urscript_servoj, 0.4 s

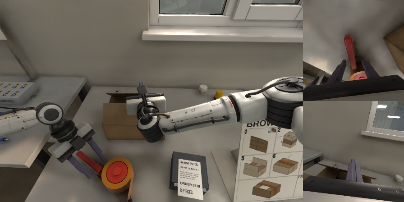R joints 84 10 -112 96 -3 -77 -70, 630 41 219, 97 16 -18, 16 -99 0, 0. L joints 66 58 -87 102 99 -71 -85, 371 209 33, -23 -36 -90, 84 -54 0, 60. Torso joints 380. Base. Head 0 43. Camera 153 0 574, 73 0 -68, 0 -100 0
servoj([1.4580, 0.1700, -1.9549, 1.6739, -0.0568, -1.3455, -1.2161]) # right
rq_move(255) # right
servoj([1.1462, 1.0147, -1.5262, 1.7761, 1.7363, -1.2421, -1.4843]) # left
rq_move(135) # left
set_torso([0.380])
set_base([0.000, 0.000, 0.0000])
set_head([-0.0002, 0.7496])

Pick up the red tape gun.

servoj([1.4571, 0.1698, -1.9557, 1.6730, -0.0583, -1.3454, -1.2152]) # right
servoj([1.1450, 1.0051, -1.5620, 1.7579, 1.7297, -1.2052, -1.4976]) # left
set_base([0.000, 0.000, 0.0003])
